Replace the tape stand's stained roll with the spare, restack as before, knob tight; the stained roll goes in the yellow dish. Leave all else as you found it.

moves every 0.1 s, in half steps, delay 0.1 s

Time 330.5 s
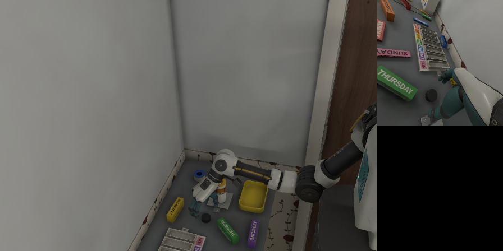C535 R494769491499600500414500449076t515500625i524592626m506592625r490541564l478540557e583721468

R534402544507512502500r500500502l501500501
R542410556509514503500l501500501
R549422567512518505500r500499501
R552432570512518505500
R549460567510518505500
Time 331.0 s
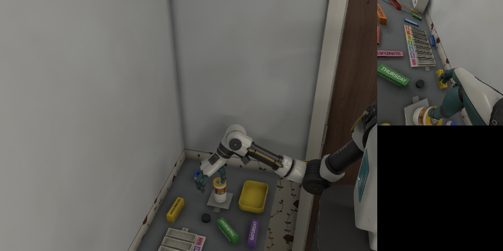C535 R503748505497600508409500459075t515502625i524592626m506592625r490540566l479539559e591722477

R541492555509516503500
R526518532
R510524514
R502518499
hold
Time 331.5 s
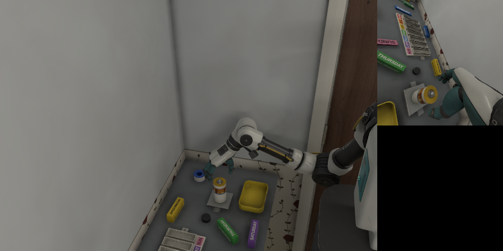C535 R510748515496599513406500467075t515501625i524592626m506592625r490540566l479539559e601722485

hold
hold
hold
R500506500t500511500i500490500m500488500
R500516500
R499528498t500510500i500490500m500488500
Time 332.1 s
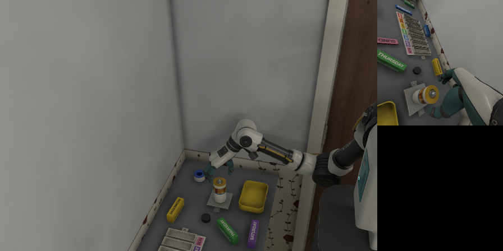C535 R509750515496599513406500467064t515507625i524587626m506586626r490540566l479539559e602722485

R499532498t500509500i500489500
R501532498t500509500i500496500m500495500
R501524498t500502500i500494500m500495500
R501514498t501504499i499495499m500497499
R501506498500498500500t501508499i499493499m500496499r500500498l500500499
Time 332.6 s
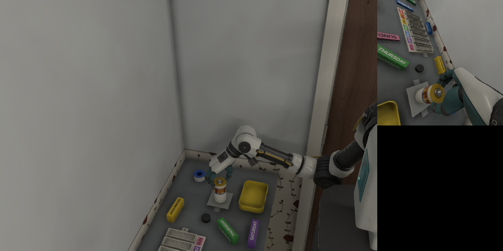C535 R509757515495599513406500467047t515515625i524577626m506577626r490540566l479539559e602723483

R502502499t501511499i499493499m500495499l500500498
R502502499500498500500t501512498r500500497
R502502499500498500500t501513498i499493499m500495499l500501498
Rt501514498i499492499m500494499r500501498
Rt501515498i499491499r500501498l500500498
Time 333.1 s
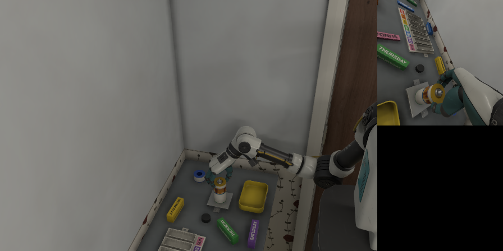C535 R509757515494599513406499465045t515516624i524576626m506576625r490540563l479540557e602723483

hold
Rt501517497i499490498m500493498
hold
Rt501519497i499489498m500492498r500501499l501501499
R501494498t501520496m500491498
R501480498t502521496i499488498r500501498
R499454498t502522496i499487498m500490498
R500422500t502523495m500489497l500500499
R485424506500502500500t502525495i498486498
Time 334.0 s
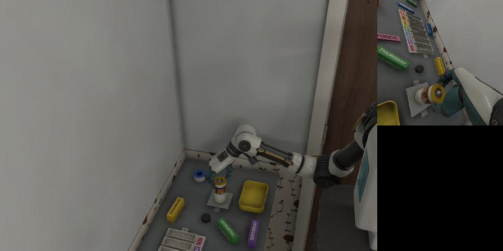C535 R509754515495599513406500465044t515516624i524576625m506576625r490542560l479541554e602723484

R460458520500508500500
R436510531500512500500t503527494i498485497m500488497r499500499l500500499
R429556536500514500500t503528493m500488496r499500498
R433584534502514499500t503529493i498484496m500487496r500501498l500501499
R437596535502514499500r500501498l500501499
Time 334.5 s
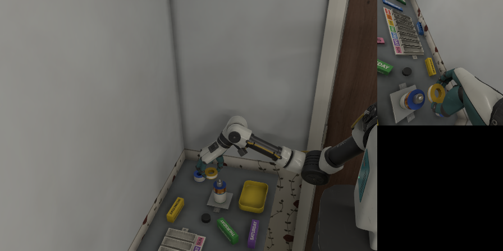C535 R499749520496599513404500471044t515516624i524575626m506575625r490542558l479541553e590718485

R443590532502514501500t503528494i498485497l500501499
R450580527501512502500t503527494i498486497m500489497
R457572523502510501500t503525494i498487497l500500499
R473560514502506501500t503524495m500490497
R488552503t503523496i498488498m500491498
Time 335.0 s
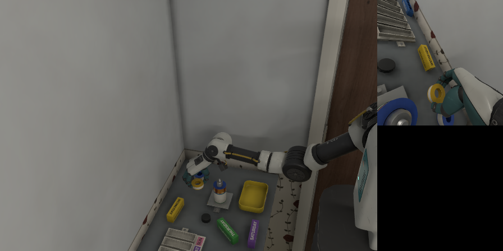C535 R485771528498599513402500482044t515516624i524575625m506575625r490543557l478542551e573710483

R500538500t502523495r500501499
R501526498t502524495i498487498
R501512498
R501502498t502525494i498486497m501489496
hold
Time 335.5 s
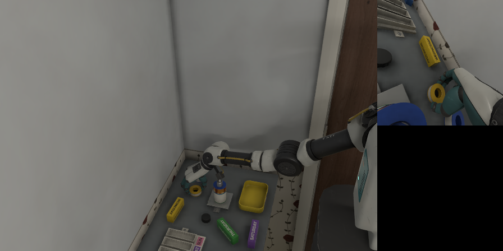C535 R483781529498599514402500483044t515516624i524576626m505575625r490543556l478542551e567705483

hold
Rt502527494i498485497m500488497
R503496497t502529493i498484497
R505496496
Rt502528494
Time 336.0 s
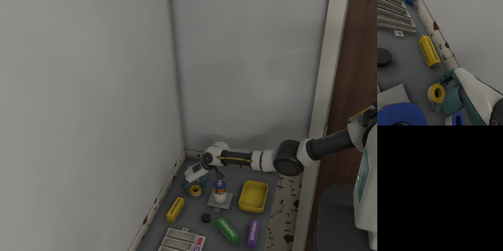C535 R483781529497599514402500483044t515516624i524575625m506575625r490543556l478542551e567705483

Rt502527494i498485497
Rt502526494m500489497
Rt502525494i499486497
Rt502524495i499487497m500490497
Rt501512498i499493499m500495499
Rt500501500i499500500m500499500
R501496498500498500500t500498500i499502500m500502500
Rt500496500i500504500m500504500
R501490498500498500500t500491500i500510500m500511500r500499502l500499501
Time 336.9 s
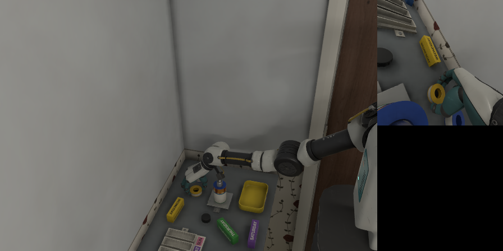C535 R484781529497599514402500482048t515514624i524577625m506577625r490543556l478542551e568705483

R501480498t500485500i500516500m500516500r500498506l501497503
R503460497t500489500i500512500m500512500r500499504l500499504
R507438494502498501500t500495500r500497504l501499503
R517428487509496502500r500498504l500501504
R533432478516494504500t500501500r500499505l501499504
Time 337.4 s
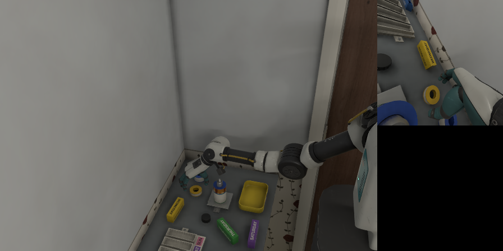C535 R484772529497599515402499481077t515500624i524593626m506592625r490540562l478540555e571708483

R545440470520494504500l501499504
R556442463525492505500
R564438456529490508500l500500501
R571436452534488509500
R573434451536488508500
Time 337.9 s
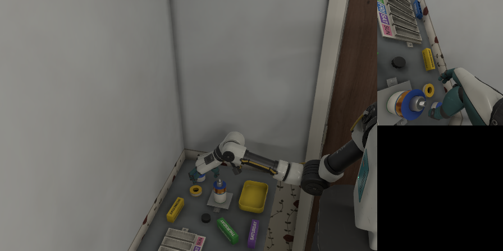C535 R496757522490594534403499474076t515501624i524593626m506593625r490540566l479539559e590722476

R566458455531490507500
R558490462527490507500
R536518475518494503500
R517526489
R503520497
